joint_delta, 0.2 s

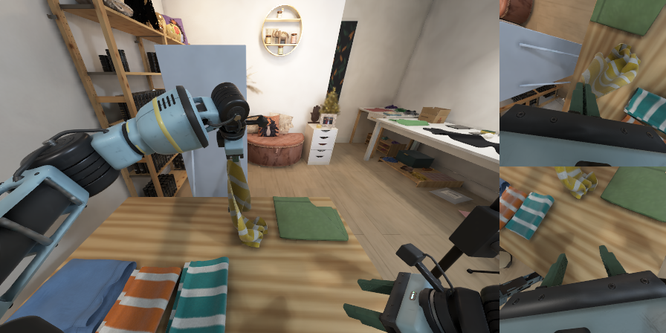R joints 108 64 -93 137 -112 48 22, 417 -138 469, 35 55 -76, 84 -54 0, 61. L joints 124 32 -80 84 -112 95 -18, 644 218 637, 48 16 -86, -79 -35 -51, 3. Torso joints 435. Base. Head 17 29. Camera 185 27 873, 84 26 -48, 30 -96 0

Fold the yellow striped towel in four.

L533476508495508529493502 B500500500
